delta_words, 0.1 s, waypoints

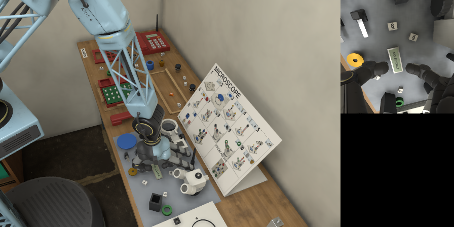R -5 905 578, 10 99 2, 98 -11 15, 34, tips 0 -30 158, 30 125 157, 0 28 161, -30 125 157. Base. Camera 933, 4 72 69, 100 -5 0

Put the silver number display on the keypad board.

R right 3 down 9 open 1t500500500i500500500m500500500r500500500 B500500500
